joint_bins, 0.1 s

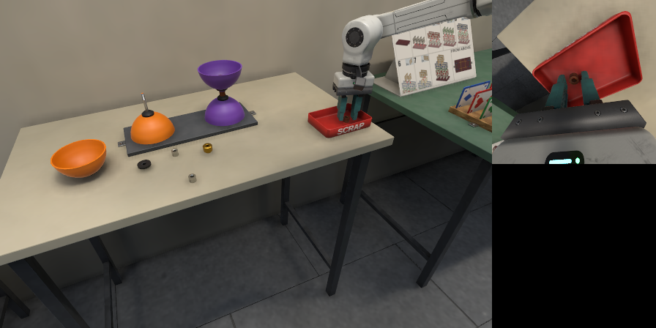R joints 87 76 -118 103 -112 67 -136, 641 -205 26, 0 0 -100, 35 94 0, 29. Torso joints 547. Base. Camera 20 346 461, 74 -27 -61, -38 -93 -5

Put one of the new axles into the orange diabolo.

126 132 132 133 132 132 131 97 128 128 128 128
